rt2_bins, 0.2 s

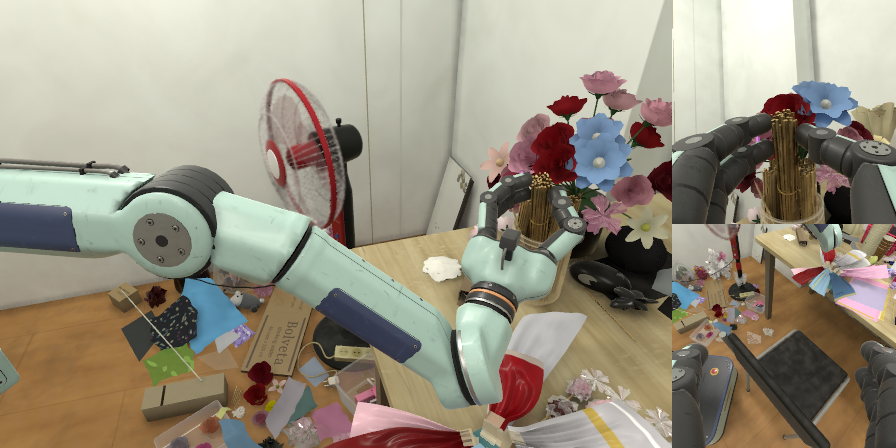R 528 -74 1031, 3 75 -66, 100 2 7, 152, tips 0 -92 177, 15 90 178, -15 90 178. L 694 800 1000, 0 95 32, 100 -1 1, 21, tips 0 22 176, 15 -21 178, -15 -21 178. Camera 786 193 1346, -50 66 -56, 83 56 -8

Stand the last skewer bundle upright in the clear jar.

0 128 128 128 128 128 128 0 128 128 128 128 128 128 128 128 128 132 132 121 126 135 127 245 128 128 128 128 128 128 128 128 128
